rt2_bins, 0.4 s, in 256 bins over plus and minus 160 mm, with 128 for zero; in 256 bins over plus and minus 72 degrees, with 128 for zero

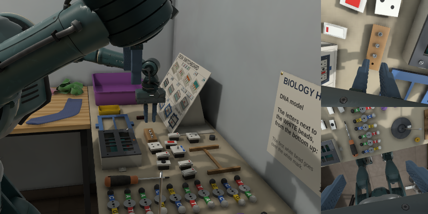R 349 -51 389, 0 0 -100, 0 -100 0, 110. L 489 379 84, 0 0 -100, -100 2 0, 20. Base. Camera 244 -726 562, 24 91 -35, 97 -24 4

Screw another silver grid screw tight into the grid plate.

0 128 128 128 128 128 128 0 128 129 100 128 128 128 209 128 128 128
